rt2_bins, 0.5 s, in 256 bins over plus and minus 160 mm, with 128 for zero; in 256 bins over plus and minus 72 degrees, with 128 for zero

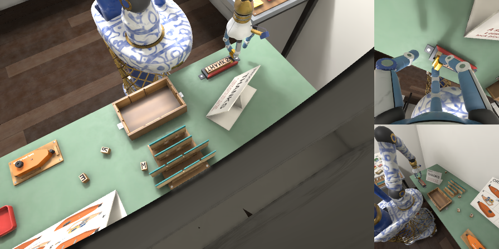R 341 235 69, 1 0 -100, -11 -99 0, 39, tips 0 -48 147, 16 6 150, -15 5 150. Camera 737 -255 736, -34 21 -91, 59 81 -3

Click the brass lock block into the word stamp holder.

0 127 129 123 128 128 128 213 128 128 128 128 128 128 128 128 128
